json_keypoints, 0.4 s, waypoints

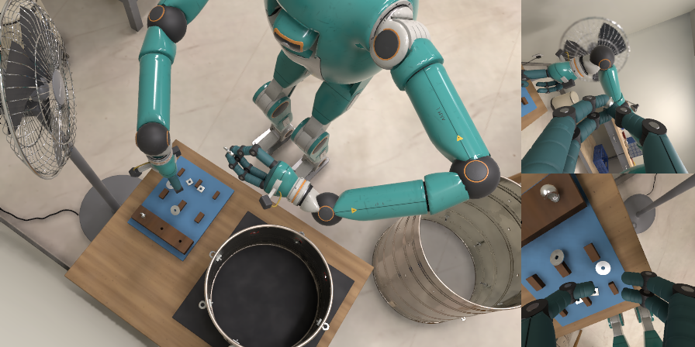R 583 24 39, -3 1 -100, -20 -98 0, 32, tips 0 -25 130, 12 24 131, -12 24 131. L 474 160 258, 27 -96 5, -38 -6 92, 0, tips 0 6 144, 12 -7 146, -12 -1 145. Base. Camera 753 484 1253, -27 -24 -93, -73 68 4
{"right": {"points": [586.1, 22.5, 159.0, 587.7, 49.3, 39.2, 577.5, -2.0, 39.0], "thumb": [0.0, -25.3, 129.8], "index": [11.5, 24.4, 130.9], "middle": [-11.5, 23.9, 130.9]}, "left": {"points": [441.1, 275.6, 252.4, 469.8, 159.6, 267.1, 477.4, 160.8, 248.6], "thumb": [0.0, 6.0, 143.9], "index": [11.5, -6.7, 146.4], "middle": [-11.5, -0.6, 144.9]}, "base": [0.0, 0.0, 0.000]}

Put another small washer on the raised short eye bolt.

{"right": {"points": [590.2, 30.1, 117.6, 595.4, 55.2, -2.5, 585.6, 4.1, -2.3], "thumb": [0.0, -25.2, 129.9], "index": [11.5, 24.1, 131.2], "middle": [-11.5, 24.0, 130.8]}, "left": {"points": [439.1, 275.9, 251.2, 467.6, 160.2, 268.3, 475.2, 161.1, 249.8], "thumb": [0.0, -3.5, 139.3], "index": [11.5, 1.7, 142.0], "middle": [-11.5, 5.7, 142.1]}}
